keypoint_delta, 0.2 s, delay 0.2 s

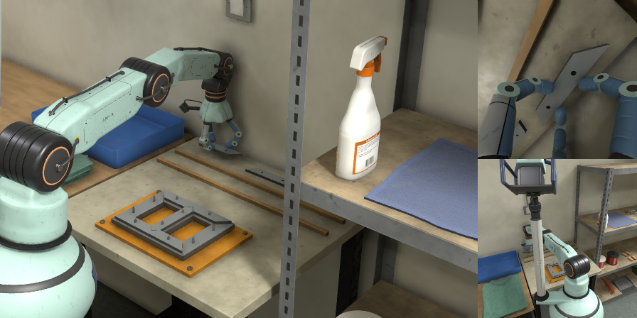R -54 1032 2022, -1 100 -1, 62 2 79, 43, tips 0 -14 138, 29 24 136, -30 23 136. Base. Camera 1059, 1 47 88, 100 -1 0

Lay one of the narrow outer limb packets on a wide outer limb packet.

R483464466516500506484500490t500513491i500492499m501492499
